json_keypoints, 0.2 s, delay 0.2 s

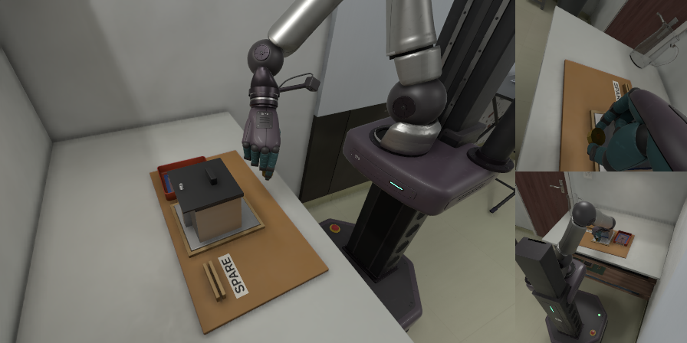R 390 -81 855, 0 0 -100, 51 86 0, 10, tips 15 29 124, 15 63 126, 6 45 64, -10 42 58, -22 41 52. Camera 658 313 1240, -40 -66 -63, -87 50 3
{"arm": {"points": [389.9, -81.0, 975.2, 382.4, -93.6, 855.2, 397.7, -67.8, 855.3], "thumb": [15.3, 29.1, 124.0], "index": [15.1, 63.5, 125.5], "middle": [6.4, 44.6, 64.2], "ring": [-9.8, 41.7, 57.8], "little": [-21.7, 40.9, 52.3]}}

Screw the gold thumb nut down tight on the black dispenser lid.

{"arm": {"points": [419.1, -81.8, 1043.8, 417.6, -91.4, 923.8, 421.4, -71.8, 923.8], "thumb": [15.9, 36.2, 122.2], "index": [16.3, 55.8, 123.6], "middle": [6.4, 44.6, 64.1], "ring": [-9.9, 41.9, 57.6], "little": [-21.4, 40.9, 52.3]}}
